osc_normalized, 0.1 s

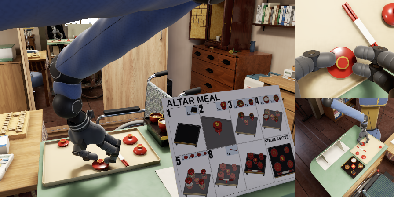R 703 -138 29, 47 -1 -88, 30 -94 17, 26, tips 0 -25 159, 15 24 160, -15 24 160. Base. Camera 117 -639 502, 83 46 -33, 48 -87 0

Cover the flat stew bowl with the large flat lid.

[-0.002, 0.003, -0.003, 0.000, 0.000, 0.000, 0.66, 0.000, 0.000, 0.000, 0.000, 0.000, 0.000, 0.000, 0.000, 0.000, 0.000, 0.000, 0.000]
